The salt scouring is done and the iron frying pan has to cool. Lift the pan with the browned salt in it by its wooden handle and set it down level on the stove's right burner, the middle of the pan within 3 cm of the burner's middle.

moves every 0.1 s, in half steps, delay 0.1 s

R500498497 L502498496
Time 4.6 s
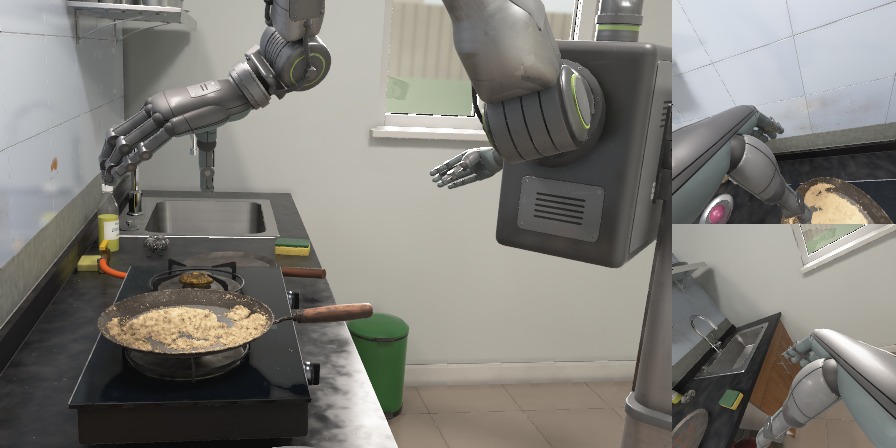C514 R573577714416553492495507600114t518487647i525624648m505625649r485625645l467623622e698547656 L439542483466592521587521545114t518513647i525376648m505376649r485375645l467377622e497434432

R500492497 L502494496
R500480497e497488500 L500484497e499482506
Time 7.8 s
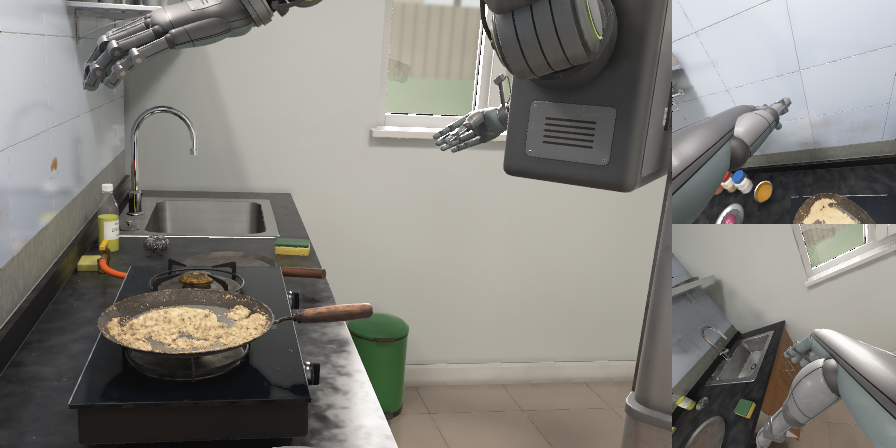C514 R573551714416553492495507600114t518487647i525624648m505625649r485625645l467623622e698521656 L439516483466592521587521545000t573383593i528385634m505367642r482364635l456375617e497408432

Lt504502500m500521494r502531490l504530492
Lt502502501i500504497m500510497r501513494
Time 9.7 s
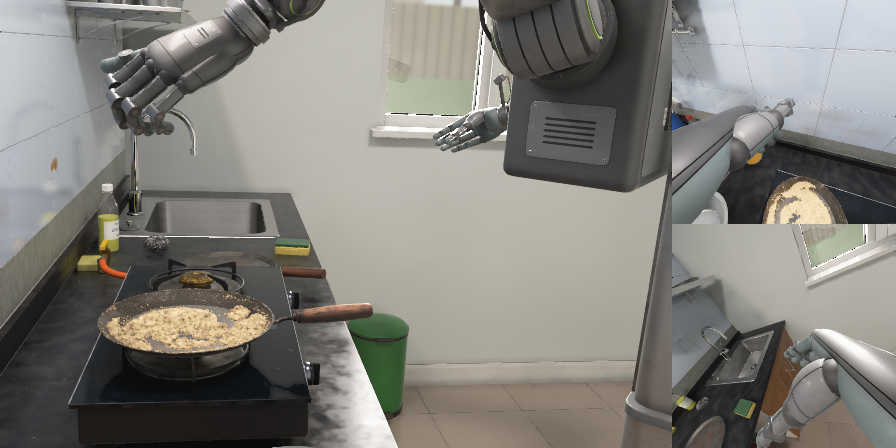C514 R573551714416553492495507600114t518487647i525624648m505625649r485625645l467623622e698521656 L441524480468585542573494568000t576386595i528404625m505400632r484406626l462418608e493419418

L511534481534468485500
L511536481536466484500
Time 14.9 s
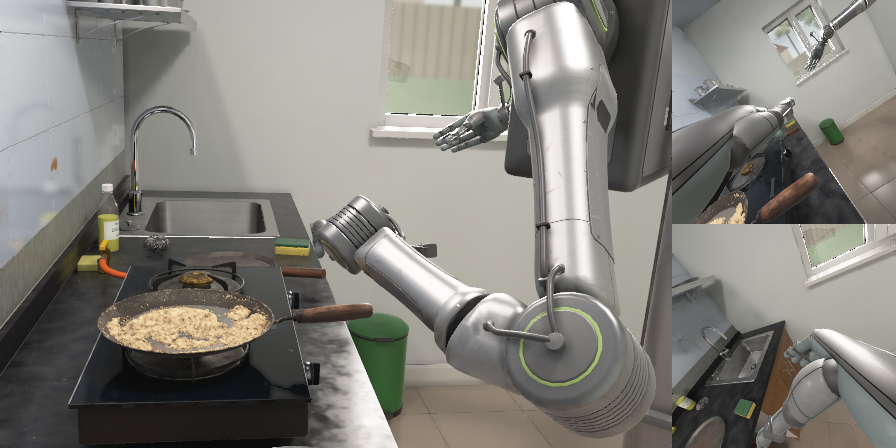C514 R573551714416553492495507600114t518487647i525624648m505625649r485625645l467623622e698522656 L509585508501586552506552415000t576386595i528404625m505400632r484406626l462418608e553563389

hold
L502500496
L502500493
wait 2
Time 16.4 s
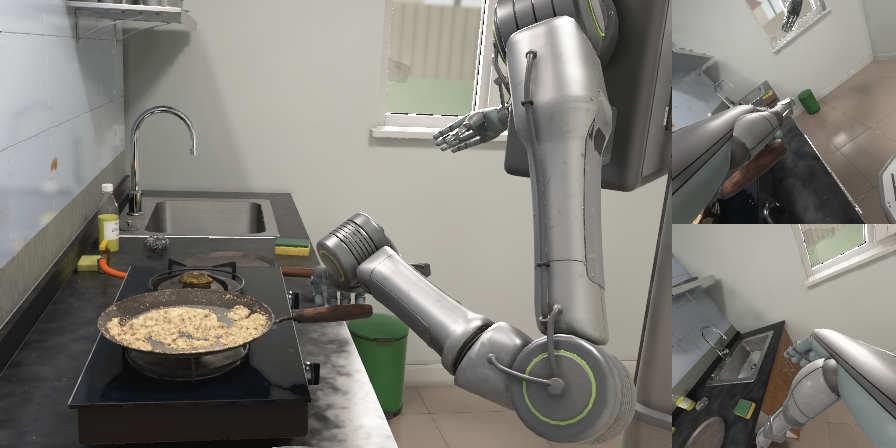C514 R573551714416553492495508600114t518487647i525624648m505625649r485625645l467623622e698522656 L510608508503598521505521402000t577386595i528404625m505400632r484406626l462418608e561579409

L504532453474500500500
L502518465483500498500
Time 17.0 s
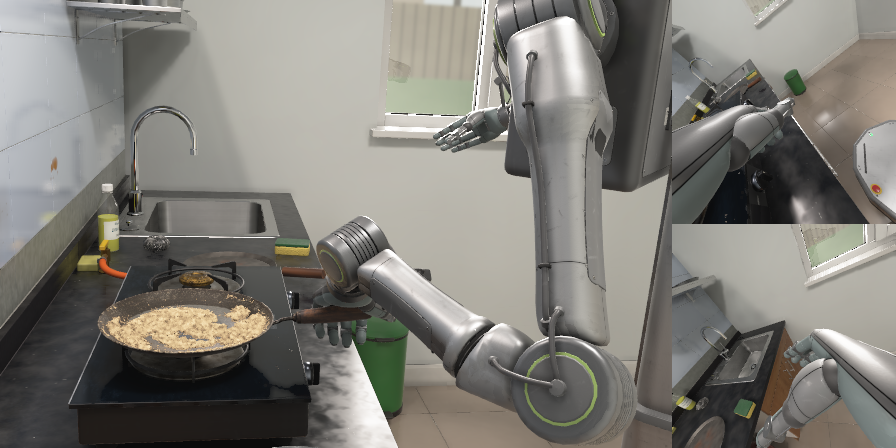C514 R573551714416553492495508600114t518487647i525624648m505625649r485625645l467623622e698522656 L511615499504600505505505400000t576386595i528404625m505400632r484406626l462418608e561580410

Lm500517491r501516491l502513492
Lm500517490r501516491
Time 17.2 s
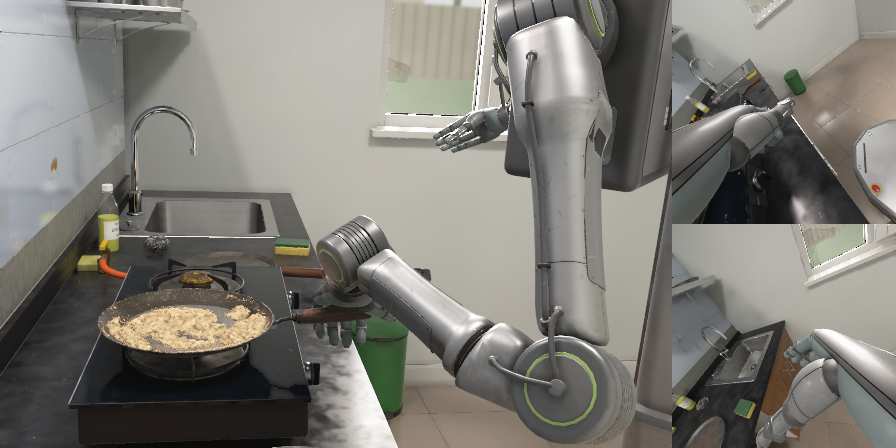C514 R573551714416553492495508600114t518487647i525624648m505625649r485625645l467623622e698522656 L511615499504600505504505400000t576386595i528404625m505404630r484410624l463421607e561580410

Lm501515489r501515490l499497502
Lm501513488r500512488
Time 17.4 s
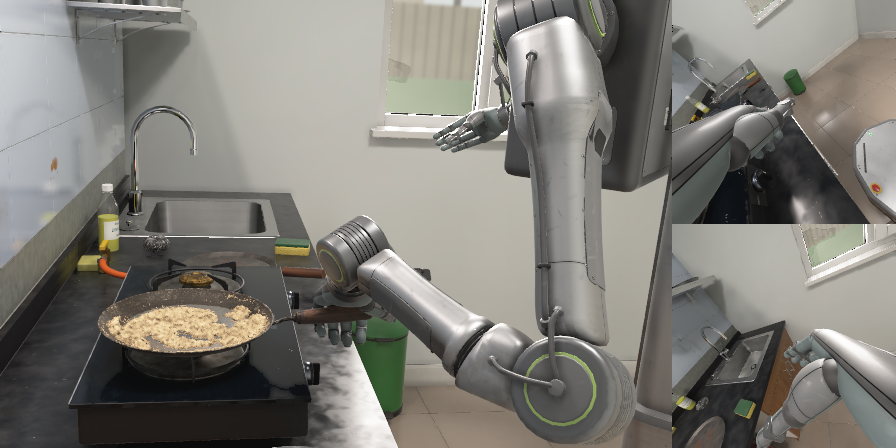C514 R573551714416553492495507600114t518487647i525624648m505625649r485625645l467623622e698522656 L511615499504600505504505400000t576386595i528404625m505417623r485422617l464430601e561580410

Lm500511487r500510488
Lm500509487r500509487
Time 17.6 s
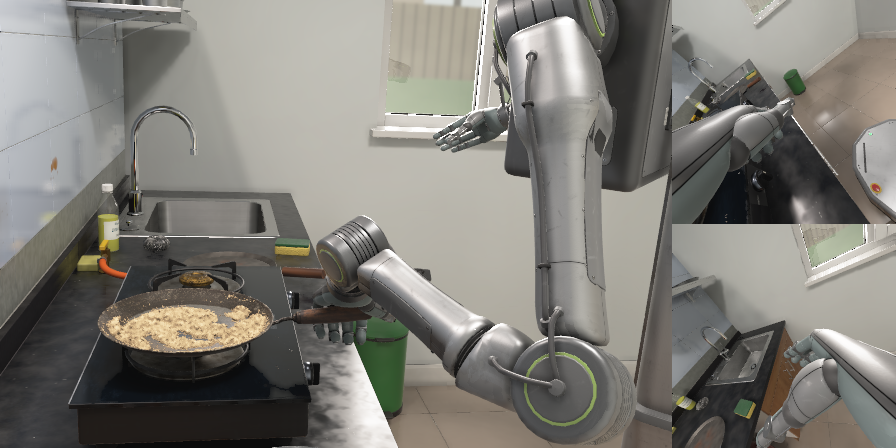C514 R573551714416553492495507600114t518487647i525624648m505625649r485625645l467623622e698522656 L511615499504600505504505400000t576386595i528404625m506423617r485429611l463423606e561580410

Lm500508487r500507487
Lm500508486r500499502
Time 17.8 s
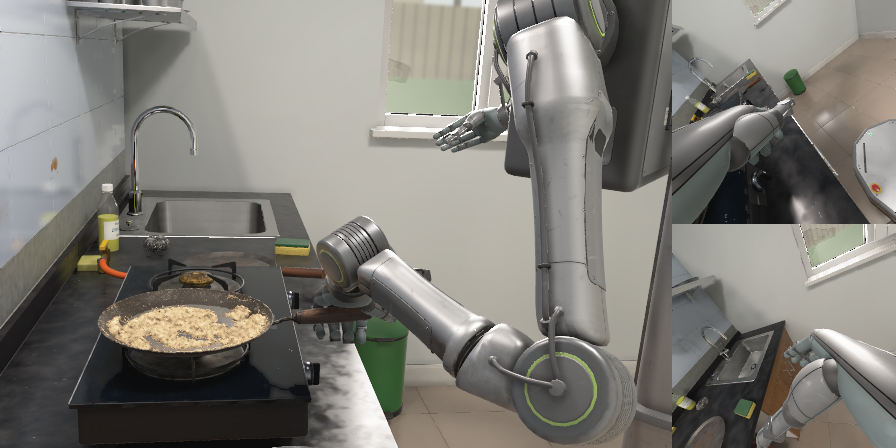C514 R573551714416553492495507600114t518487647i525624648m505625649r485625645l467623622e698522656 L511615499504600505504505400000t576386595i528404625m506431606r486436600l462421607e562580410

Lm500508486
Lm500507485
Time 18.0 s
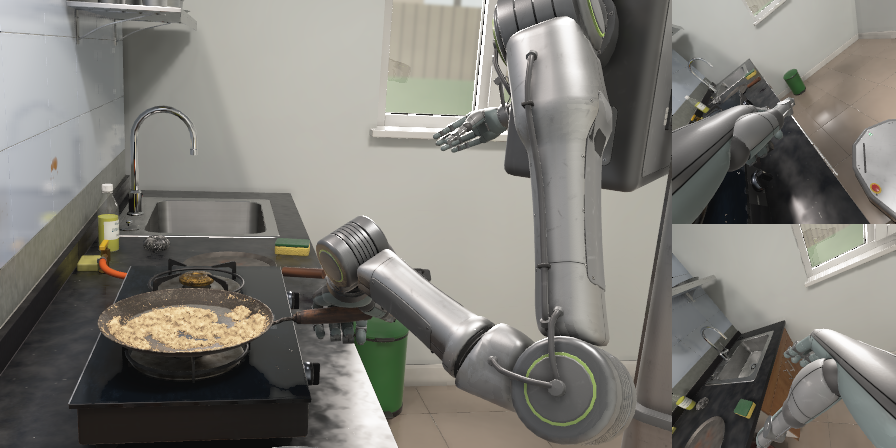C514 R573551714416553492495507600114t518487647i525624648m505625649r485625645l467623622e698522656 L511615499504600505504505400000t576386595i528404625m506436597r486436601l462421607e561580410

Li500507495m500500501r500501499l501504496
Lt498499500i499508494m500499500r500501498l501505496
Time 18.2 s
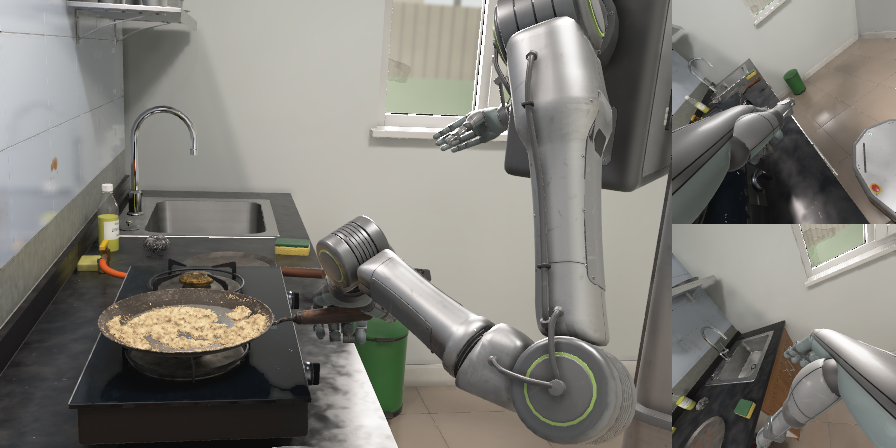C514 R573551714416553492495507600114t518487647i525624648m505625649r485625645l467623622e698522656 L511615499504600505504505400000t576386595i528405625m506441588r486434604l462421607e561580410

Lt496498499i499507495m500500499r500501498
Lt495497499i500506497m500500499r500502498l501504498
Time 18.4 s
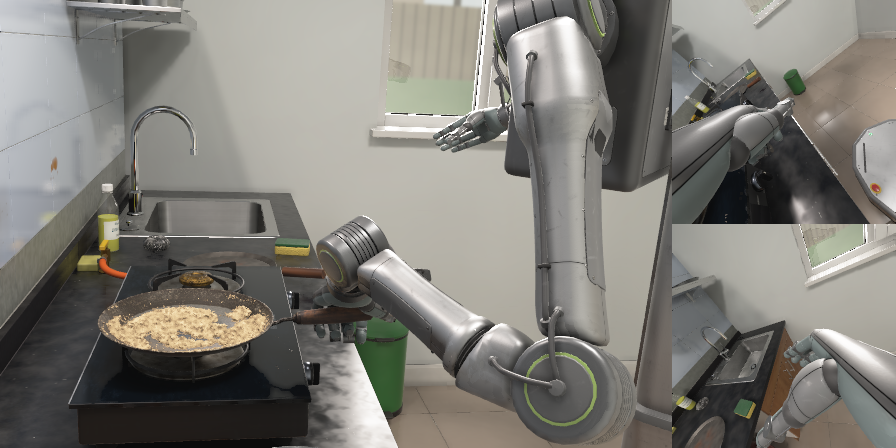C514 R573551714416553492495507600114t518487647i525624648m505625649r485625645l467623622e698522656 L511615499504600505504505400000t576386595i527410620m506439592r486435603l463425604e562580410

Lt494497499i500506496m500500498r500502497l501504497
Lt494497499i500506496m500500499
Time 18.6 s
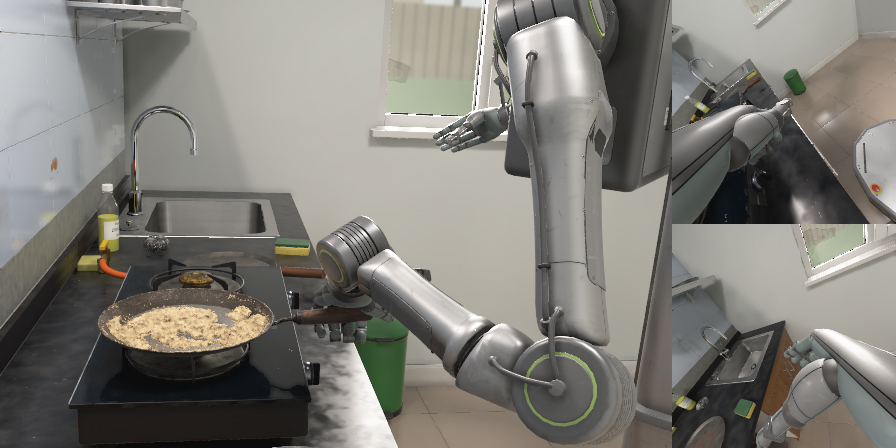C514 R573551714416553492495507600114t518487647i525624648m505625649r485625645l467623622e698522656 L511615499504600505504505400000t572384594i527415618m506440589r486436601l464427602e562580410

Li500505497m500500497r500501498l500503498
Lt496499499i500503498r500501498
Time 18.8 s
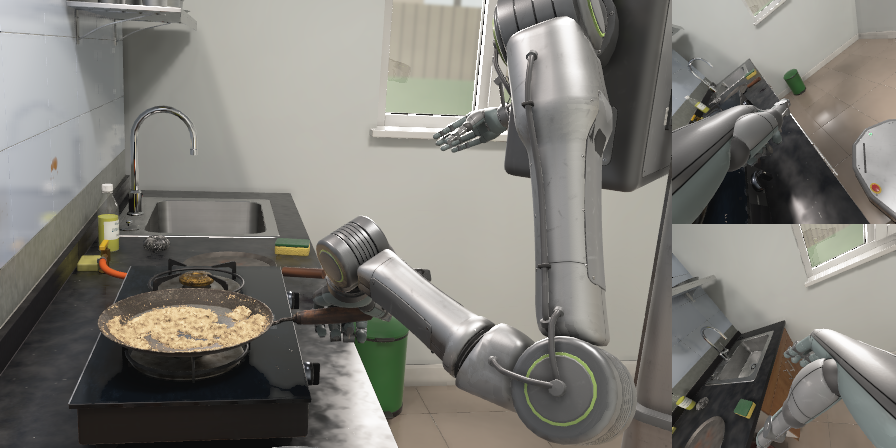C514 R573551714416553492495507600114t518487647i525624648m505625649r485625645l467623622e698522656 L511615499504600505504505400000t569382594i527419615m506440588r486437599l464430600e562580410

Li500502498m500500498
Lt498499499i500502499
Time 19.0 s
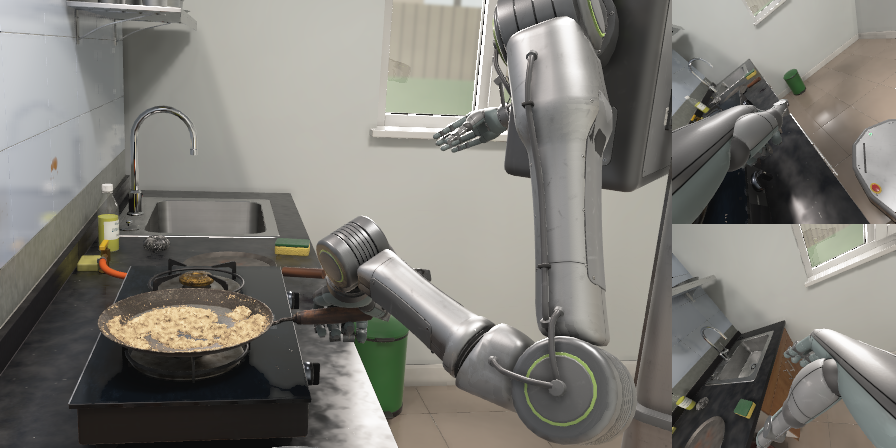C514 R573551714416553492495507600114t518487647i525624648m505625649r485625645l467623622e698522656 L511615499504600505504505400000t566382593i527421613m506440587r486438598l464431600e562580410

Lt498499500i500502499m500500498r500501499
Li500502499l500501499
L497500497501500507500t499500500r500501499
L493498498503500516500i500502499m500500498r500501498
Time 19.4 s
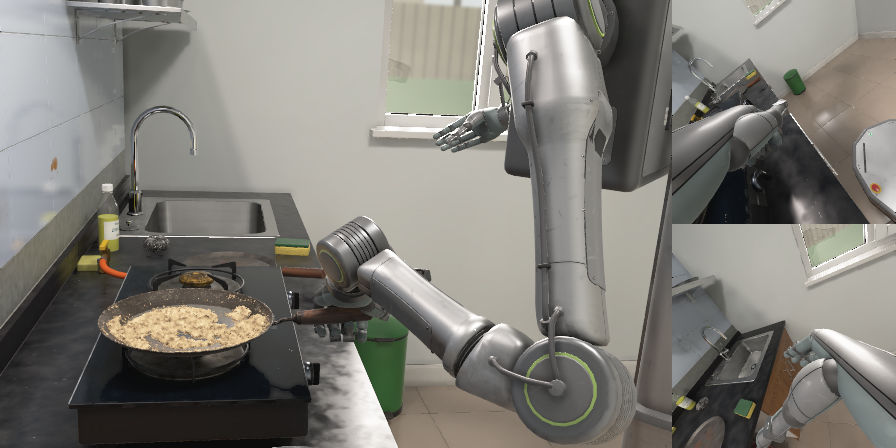C514 R573551714416553492495507600114t518487647i525624648m505625649r485625645l467623622e698522656 L511615499504600505504505400000t565381593i527422613m506440586r486438597l464431600e562580410

L490498498502500522500i500504497m500500499l501502498
L489496499503500526500r500501498
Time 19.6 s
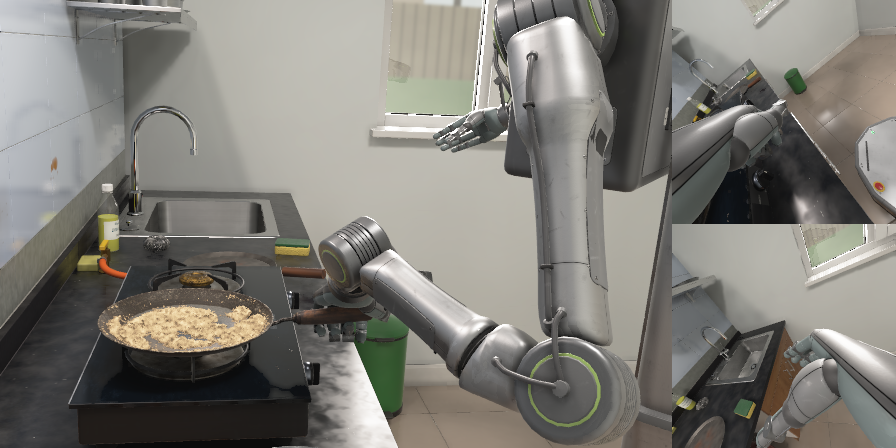C514 R573551714416553492495507600114t518487647i525624648m505625649r485625645l467623622e698522656 L510615499500600505504505400000t564381593i527424612m506440586r486439596l464432599e563580411

L487494500504500527500m500500498r500501498l500501499
L487492500506500526500i500502498l500501499
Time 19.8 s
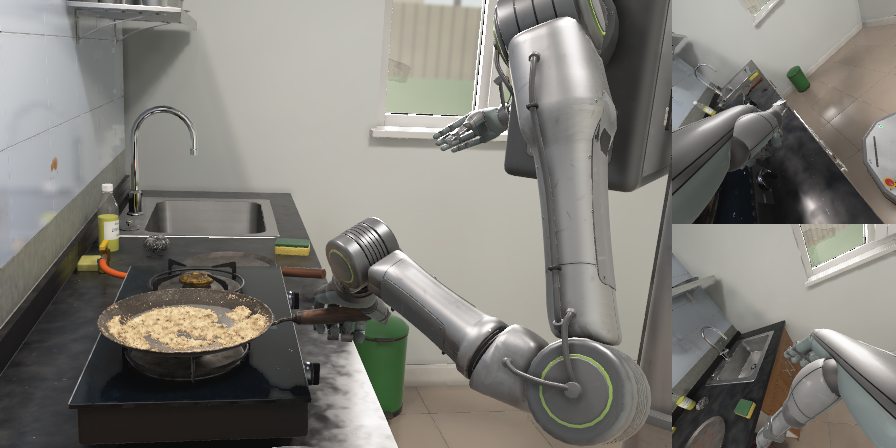C514 R573551714416553492495507600114t518487647i525624648m505625649r485625645l467623622e698522656 L509615499492600505504506400000t564381593i527427610m506440586r486440595l465433598e566580411

L490486500505502522500i500503496m500500499r500501498l500502497
L493478501505502516500r500501498l499503497
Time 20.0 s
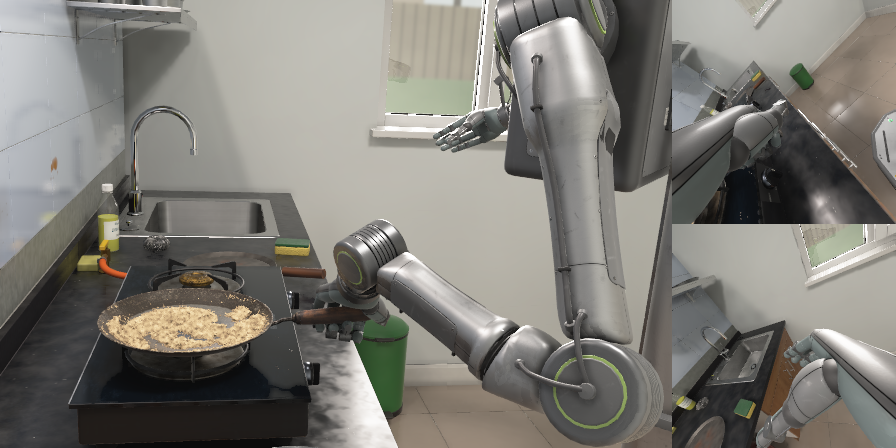C514 R573551714416553492495507600114t518487647i525624648m505625649r485625645l467623622e698522656 L507615499486599507503507400000t564381593i527427609m506441586r486440594l466433599e570580411

L496468501506502513500m500500497r500501498l498502496
L497462503i500502498r500501498
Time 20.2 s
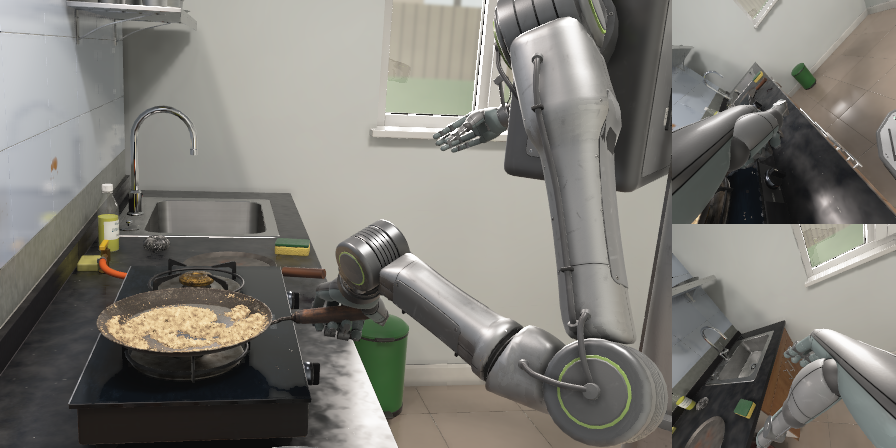C514 R573551714416553492495507600114t518487647i525624648m505625649r485625645l467623622e698522656 L507614500484598508503508400000t564381593i527429606m506441586r486441593l467434601e570580411

L498460514504502512500i500502498r500501498l497503495
L498452530504502512500i500502498m500499497r500501498
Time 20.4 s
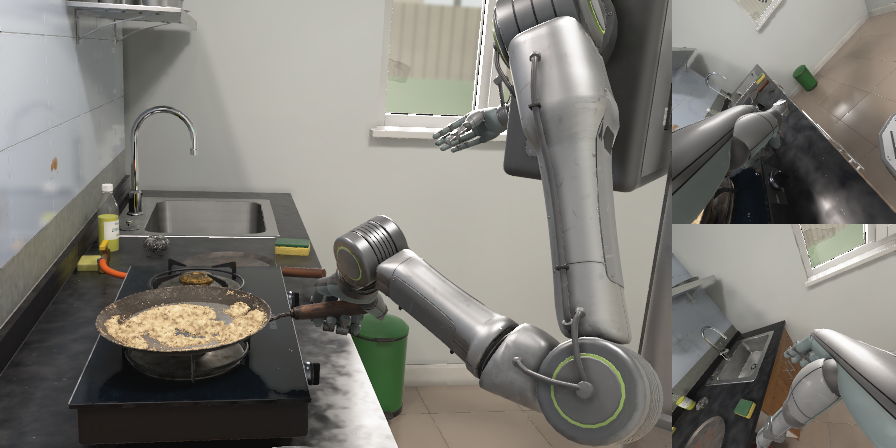C514 R573551714416553492495507600114t518487647i525624648m505625649r485625645l467623622e698522656 L506612500484598509503510401000t564381593i527430605m506441586r486441592l467433602e567579409

L498456542i500502498m500499497r500501498l497503494
L498466545i499502498r500501498
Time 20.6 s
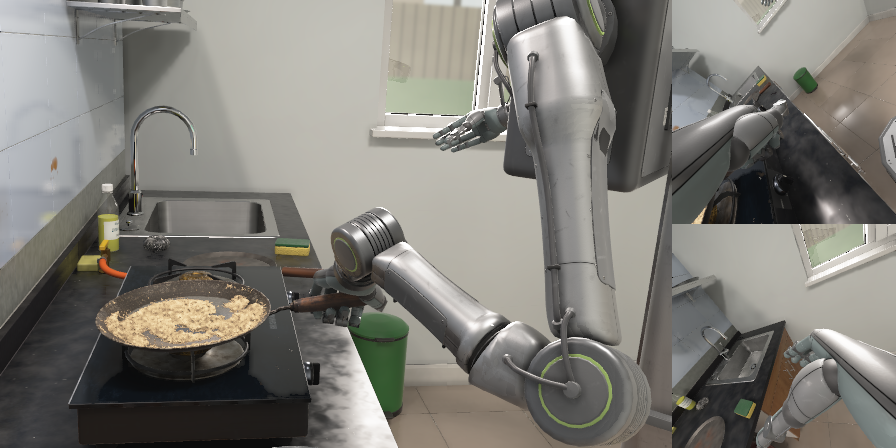C514 R573551714416553492495507600114t518487647i525624648m505625649r485625645l467623622e698522656 L506609501486598510503511401000t564381593i527431604m506442585r486442592l468434602e564580411

L498480532i499502498m500499497r500501498l497503494
L498486514501500520500i500502498r500501498
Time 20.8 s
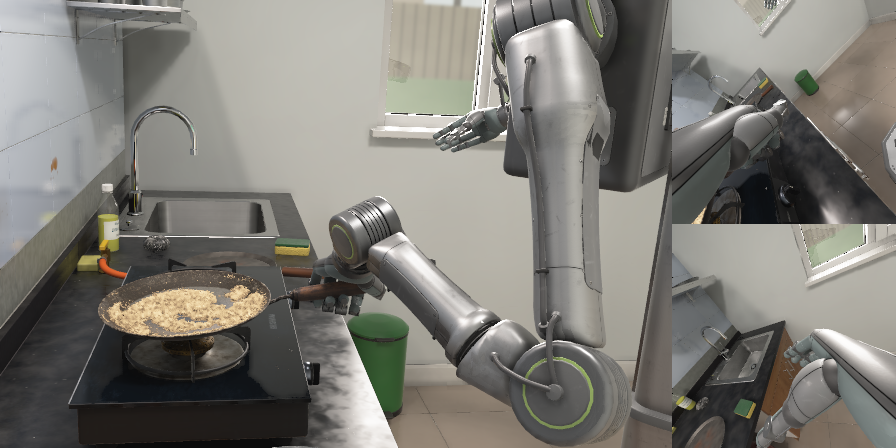C514 R573551714416553492495507600114t518487647i525624648m505625649r485625645l467623622e698522656 L506606506486598511503511401000t564381593i527433602m506442585r486443591l468434602e562583416

L500490500502500524500t504501501i500502498r500501498
Lt507502501i500502498m500499497r500501498
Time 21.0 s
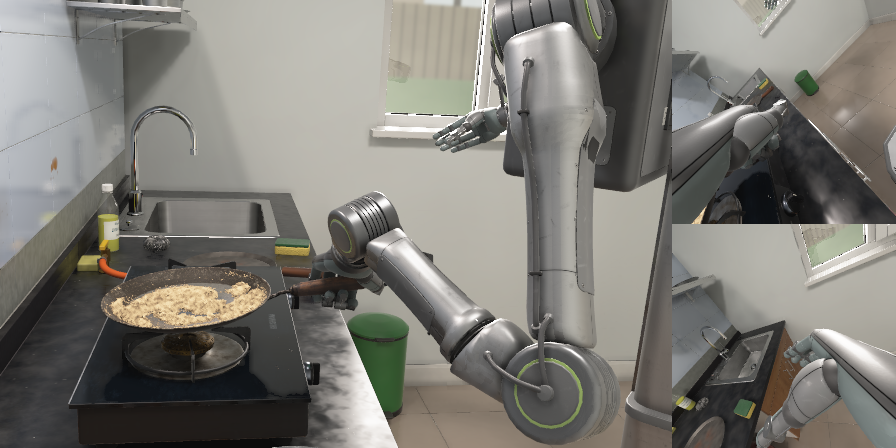C514 R573551714416553492495508600114t518487647i525624648m505625649r485625645l467623622e698522656 L505605509486598511502511401000t564381593i526434601m506442585r486444590l468434602e562585419

L502490496502500524500t509504502i500501498
L502492496500500523500t508504501i500501498r500501498
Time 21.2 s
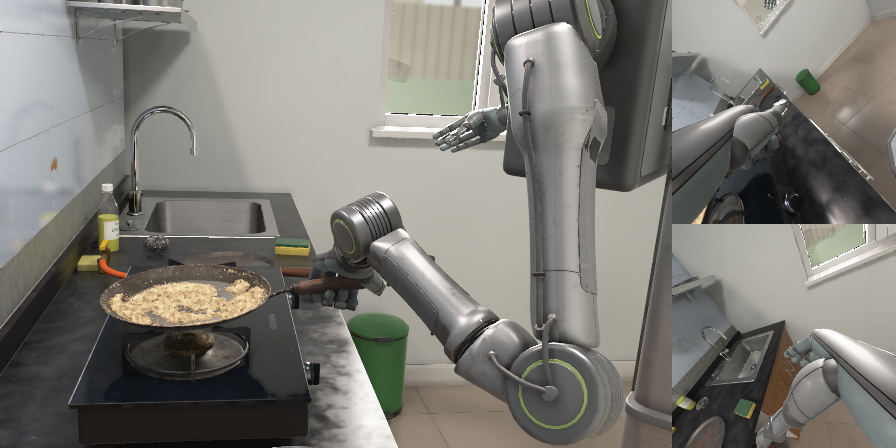C514 R573551714416553492495507600114t518487647i525624648m505625649r485625645l467623622e698521656 L505605509484598511502512401000t569382594i526435600m506443584r486445589l468434602e564585419

Li500501498m500499497
L500492497501500520500t502501500i500501498r500501498
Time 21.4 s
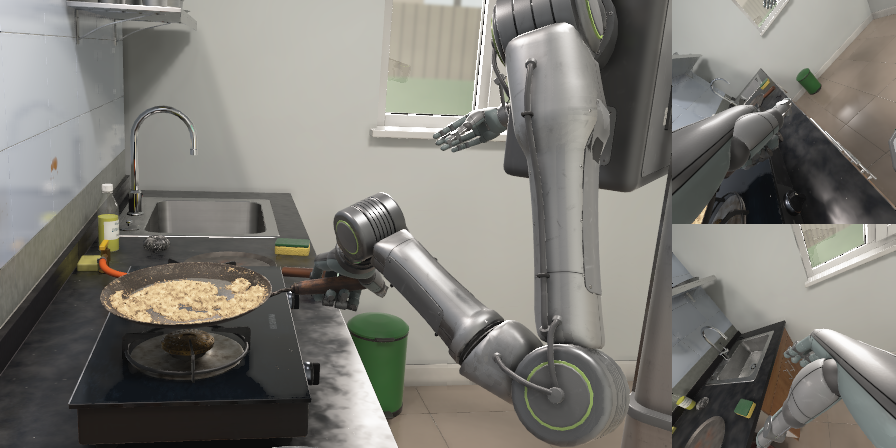C514 R573551714416553492495507600114t518487647i525624648m505625649r485625645l467623622e698521656 L505605509482598511502512401000t574385594i527435599m506443584r486445589l468435602e565585420

Lt496498499i500501498r500501498
Lt493496499i500501498m500499497
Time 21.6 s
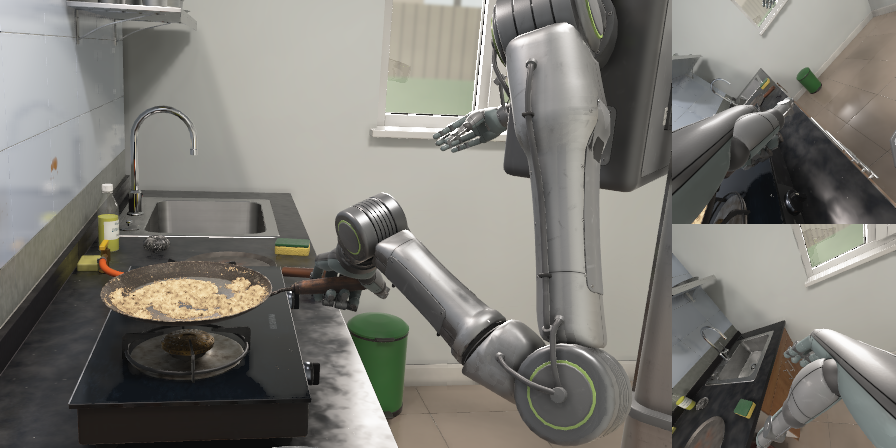C514 R573551714416553492495508600114t518487647i525624648m505625649r485625645l467623622e698522656 L505605509481598511502512401000t576386595i527436598m506443584r486446588l468435602e566585420

L502490499499500518500t492496499i500501498r500500498
L500490513t494497499i500501498r500500498
